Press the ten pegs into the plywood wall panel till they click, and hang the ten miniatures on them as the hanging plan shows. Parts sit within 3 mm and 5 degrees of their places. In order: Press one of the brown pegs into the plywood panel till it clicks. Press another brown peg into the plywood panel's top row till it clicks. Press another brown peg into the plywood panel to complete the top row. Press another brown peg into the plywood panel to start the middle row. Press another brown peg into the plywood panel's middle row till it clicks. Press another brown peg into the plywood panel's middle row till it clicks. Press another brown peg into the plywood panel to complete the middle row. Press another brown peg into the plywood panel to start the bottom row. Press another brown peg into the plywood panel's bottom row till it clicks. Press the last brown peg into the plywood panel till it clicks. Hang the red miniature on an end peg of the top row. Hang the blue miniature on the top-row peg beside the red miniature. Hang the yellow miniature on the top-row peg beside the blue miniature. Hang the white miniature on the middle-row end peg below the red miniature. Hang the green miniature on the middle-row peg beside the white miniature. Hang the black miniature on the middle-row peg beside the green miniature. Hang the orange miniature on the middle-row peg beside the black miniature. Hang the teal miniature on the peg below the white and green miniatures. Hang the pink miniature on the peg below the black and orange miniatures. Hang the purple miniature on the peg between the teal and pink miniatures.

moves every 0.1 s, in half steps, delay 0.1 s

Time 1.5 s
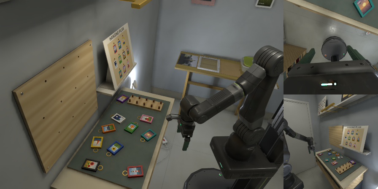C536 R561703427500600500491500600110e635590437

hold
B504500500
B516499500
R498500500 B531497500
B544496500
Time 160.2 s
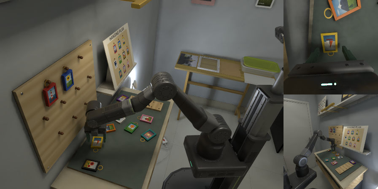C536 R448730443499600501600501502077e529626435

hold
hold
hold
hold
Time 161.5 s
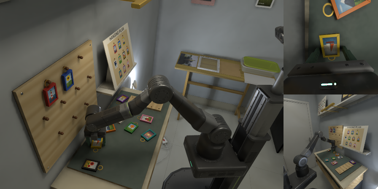C536 R447737443500600500600500501077e526629435

R502498500500500500460
R502500500500500500460
hold
R502500500500500500460
R502498500500500500490
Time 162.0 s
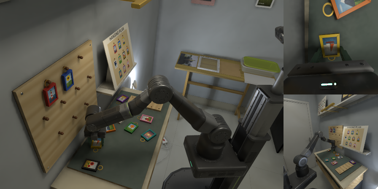C536 R447737443500600500600500501057e526629435

R500498500500500500490
R500498500500500500490
hold
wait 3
R502482502498500502500
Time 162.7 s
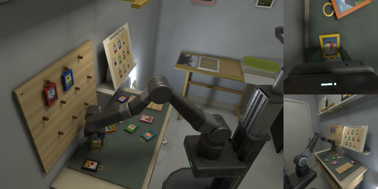C536 R447737443500600500600500501057e526630435

R504462501495502505500
R504448501490508512500
R505442503484512517500
R505434507481514521500
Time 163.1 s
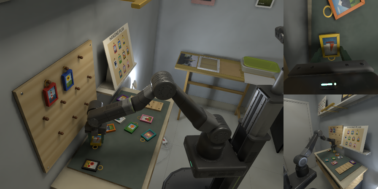C536 R447729443494600495600506497057e530625436

R505430507479516523500
R505428507478518526500
R505430507478520526500
R505432507478520526500
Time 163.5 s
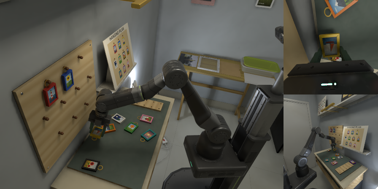C536 R448714444475595482596522483057e541613441

R503436508480520525500
R503436508480520525500
R505436507482520525500
R505436507482522525500
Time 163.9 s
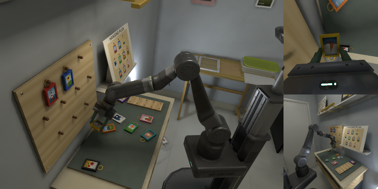C536 R449701446454585473587535464057e553605445

R505438505482522525500
R503438508482522525500
R503438508482522525500
R503438508482524525500
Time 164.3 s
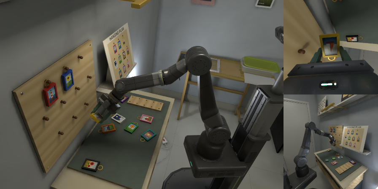C536 R449688448435571471572544446057e564598447

R505438507482524525500
R505438507482524525500
R503438508481524523500
R503436508483524523500
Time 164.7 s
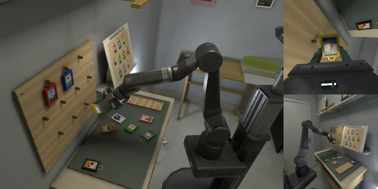C536 R450675449419554476552546428057e574594447

R503436508483526523500
R503434508481526523500
R501434508481526523500
R501434510481526523500
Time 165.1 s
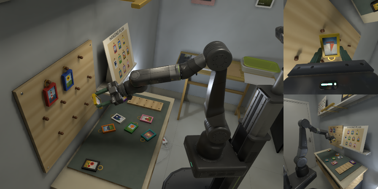C536 R450661451408537486529542414057e583591446

R501432508481524521500
R499430508481524521500
R498428510481526521500
R498426510479526521500
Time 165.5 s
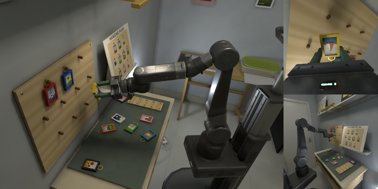C536 R449647453402521500506532406057e589590445

R498424510479524521500
R496422511479524519500
R492422513479524519500
R488426516480522517500
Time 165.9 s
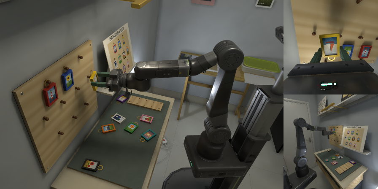C536 R448631456402508517485516402057e593589444

R484436515482518515500
R478454513486514512500
R474472512489510510500
R477486508495506505500
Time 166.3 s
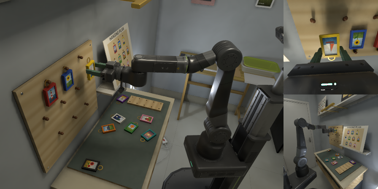C536 R444620459404501528472502404057e591589444

R486494504
R496496503
hold
hold
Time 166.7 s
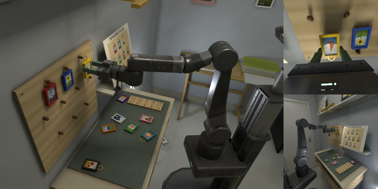C536 R441619460405500530470500405057e587590444

hold
R490500501
R477498506
R473498508
R477498508
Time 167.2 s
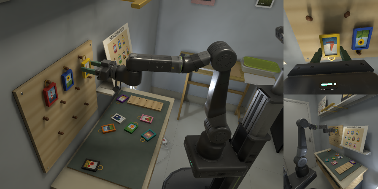C536 R438619460405500530470500405057e585591444

R485500506
R493502505
R498504502
R502506500
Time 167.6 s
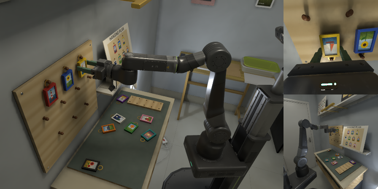C536 R434619462405500530470500405057e581592445

hold
R504502499498502500517
hold
R502498500500500500500
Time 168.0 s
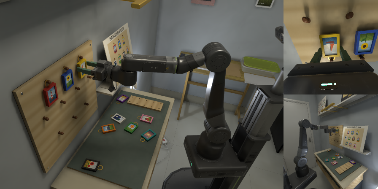C536 R434620462405500530470500405057e581592444

R502498500
hold
hold
hold
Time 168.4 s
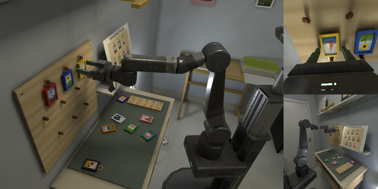C536 R434620462405500530470500405074e581592444

hold
R519498495500500500503
R537500490502500500500
R549504489512496496500
